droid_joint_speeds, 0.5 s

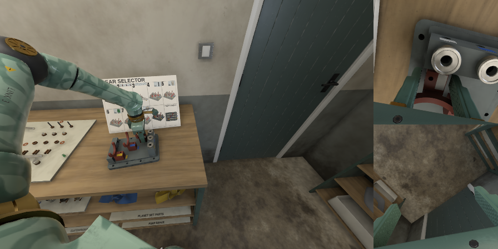R joints 141 32 -119 44 -128 156 122, 516 -368 480, 0 0 -100, 0 100 0, 110. L joints -54 134 20 93 131 -53 159, 468 403 48, -1 0 -100, -84 -55 1, 42. Torso joints 362. Base. Camera 136 30 526, 70 27 -66, 36 -93 0

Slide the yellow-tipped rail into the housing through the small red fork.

[0.00, -0.01, -0.01, -0.01, 0.00, 0.00, -0.01, 0.00, 0.42, -0.09, -0.04, 0.09, 0.20, -0.39, -0.09, 0.62, -0.001, 0.000, 0.000, 0.000]
